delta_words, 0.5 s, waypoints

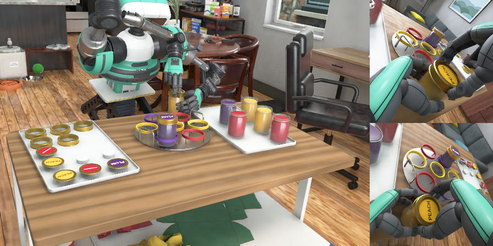R -6 477 1533, 0 100 -1, 1 -1 -100, 67, tips 15 6 124, 24 88 125, 6 88 125, -10 43 56, -22 42 51. L -5 527 1532, -91 25 -32, -33 1 94, 59, tips 16 -9 125, 22 -83 125, 4 -84 125, -13 -84 122, -27 -78 109. Base. Camera 580, 2 37 93, 100 -6 0

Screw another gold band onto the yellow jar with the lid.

R right 1 down 2 near 1 ccw 22 open 13t501492500i500506500m500506500r500499504l500499503 L right 1 down 1 tipleft 1 close 15t500459490i499522496m501514498r501505499l498500500 B500500500
